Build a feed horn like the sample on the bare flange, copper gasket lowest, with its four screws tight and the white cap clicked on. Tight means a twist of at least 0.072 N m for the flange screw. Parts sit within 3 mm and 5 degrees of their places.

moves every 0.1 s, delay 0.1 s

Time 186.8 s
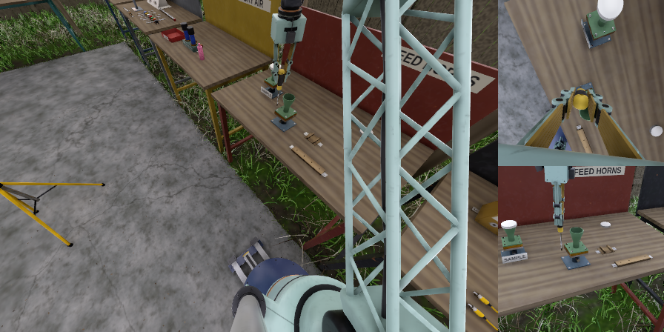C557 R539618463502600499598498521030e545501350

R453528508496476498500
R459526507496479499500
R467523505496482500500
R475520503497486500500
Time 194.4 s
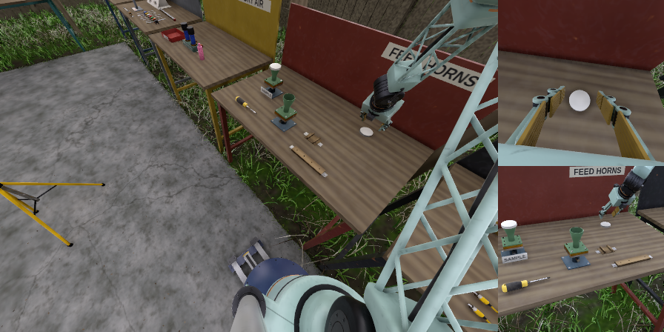C557 R669657423549579537560500420084e602491332

R504521503
R504525503500500500500
R503526502
R501521501
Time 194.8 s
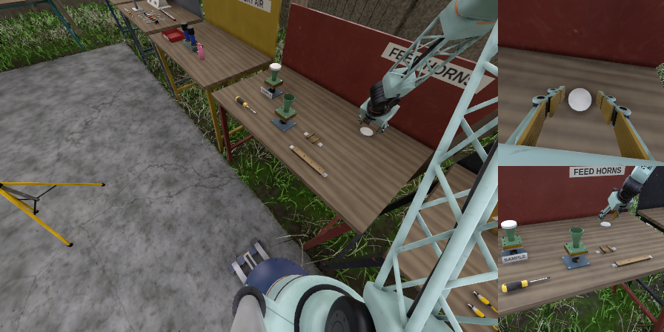C557 R670665424548579537560500420084e605497337

R500513500
R500507500
hold
R500501500500500500478
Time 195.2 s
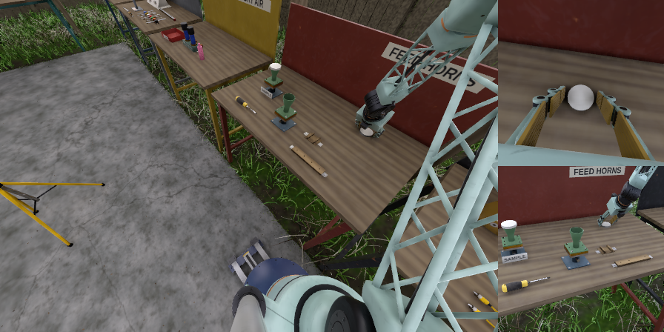C557 R671671424549579537560500420084e606501340

hold
hold
hold
hold
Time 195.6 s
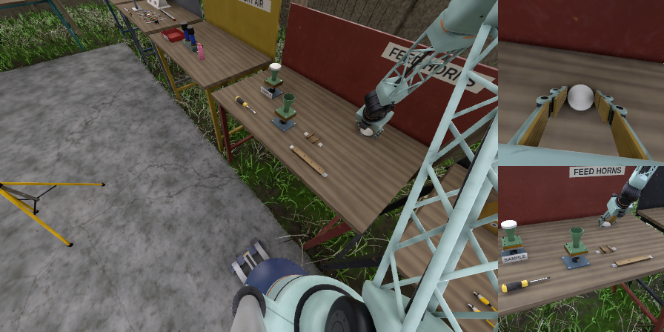C557 R671672424549579537560500420069e606502340

hold
hold
R500500500500500500504
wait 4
R497495500500499500500
R493489501500498500500
R486482502500497500500
R479477504500497501500
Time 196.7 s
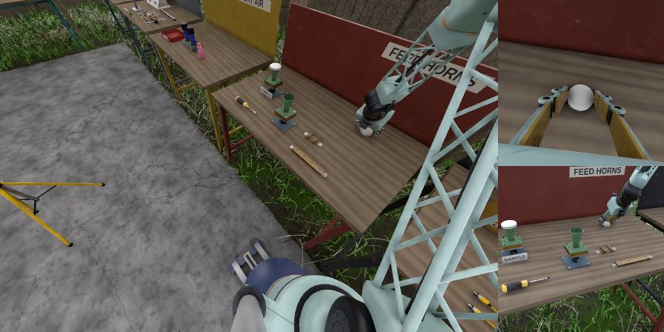C557 R669669424548579538562500421069e605500339

R470471505499496501500
R462468507499494500500
R453467508499493500500
R447468509500493500500
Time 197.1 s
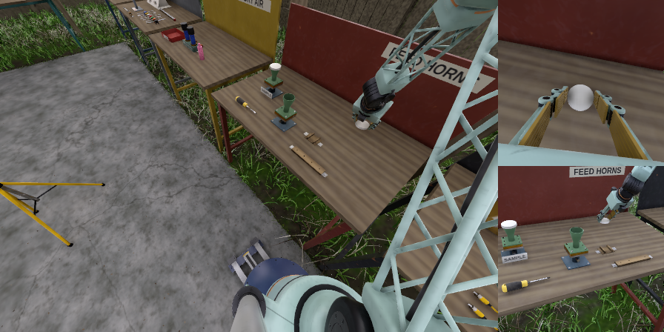C557 R657657427545579541567500426069e596490334

R444470510500492501500
R442473511500492501500
R441475510499492501500
R441476510500492501500
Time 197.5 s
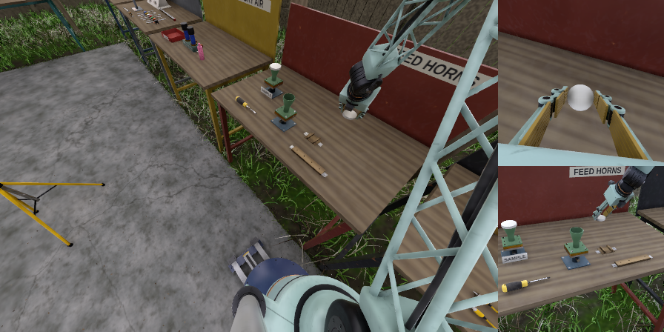C557 R633644431541579546575500433069e581479328

R441477511500492501500
R441477511500492501500
R440479511499492501500
R440479511500492501500
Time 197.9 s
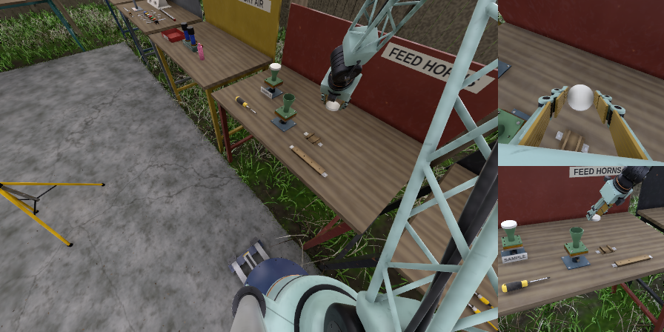C557 R607633435536579550582499442069e567472322

R439479511500492501500
R440480511500492501500
R443482511500492501500
R447484510500493501500
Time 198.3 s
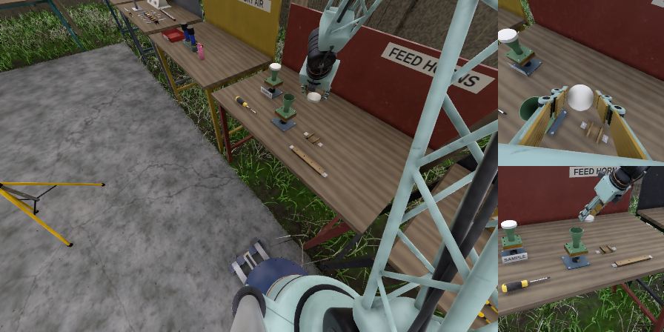C557 R580624440530579553587499452069e554468318

R456486508500494501500
R465489507500495501500
R476493505500496502500
R485496503
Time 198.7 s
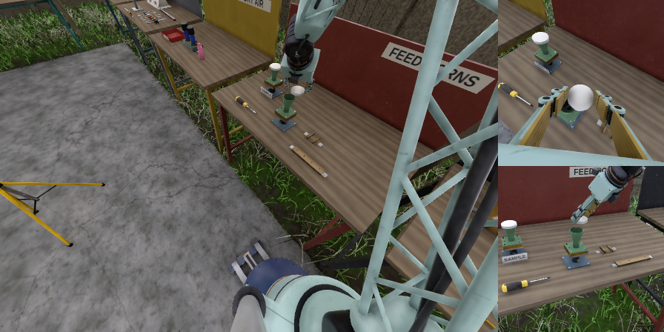C557 R560618443526579555591499459069e545466315

R493498502501498501500
hold
hold
hold
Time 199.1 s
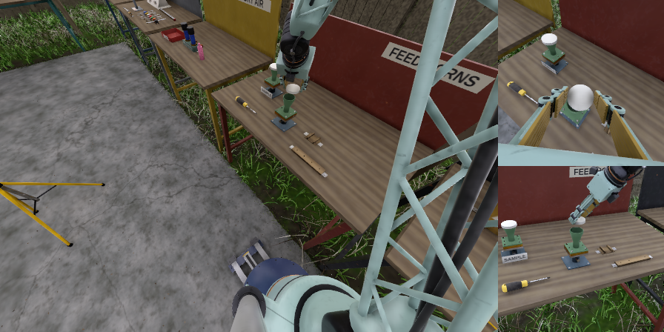C557 R556617444524579556592500461069e544466314

hold
R498504500
R496509501
R495516502
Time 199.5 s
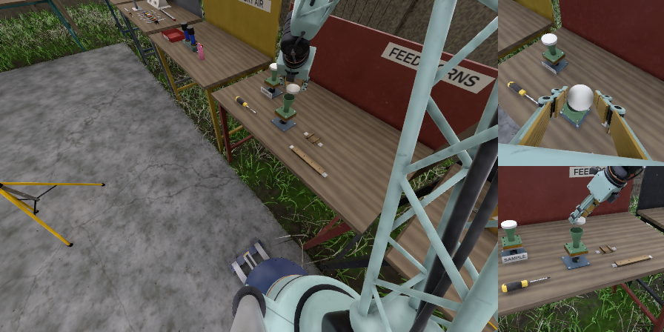C557 R556618444523579556592500462069e544466315

R495520501
R496517501
R498512500
R499506499
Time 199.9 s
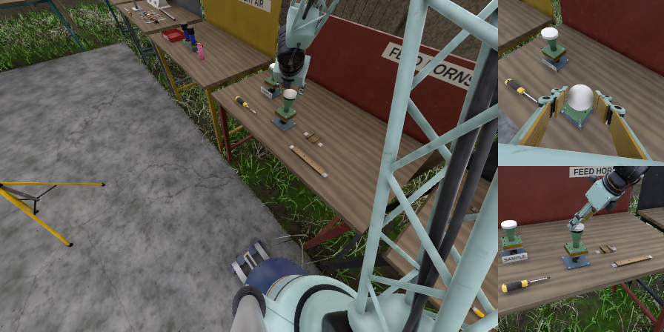C557 R554625445524579556592500461069e542470319

hold
hold
hold
hold
